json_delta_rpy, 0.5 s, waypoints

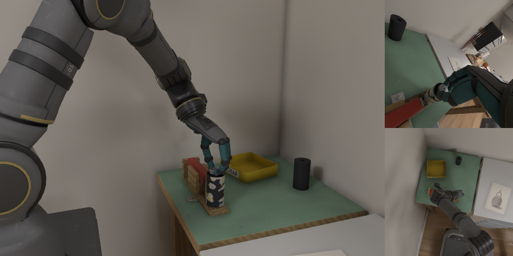R 422 175 98, -1 -1 -100, 44 -90 0, 15, tips 20 25 104, 20 55 106, 5 51 105. Base. Camera 166 -474 388, 30 91 -28, 95 -31 -2

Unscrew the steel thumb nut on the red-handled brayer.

{"arm": {"position": {"x": 0.4, "y": 1.1, "z": -0.5}, "rotation": {"roll": 0.2, "pitch": -0.5, "yaw": 4.4}, "grip": 0.01, "thumb": {"thumb_x": -8.0, "thumb_y": 29.2, "thumb_z": -13.2}, "index": {"index_x": -1.7, "index_y": -18.7, "index_z": -7.2}, "middle": {"middle_x": -0.9, "middle_y": -13.9, "middle_z": -7.5}}}
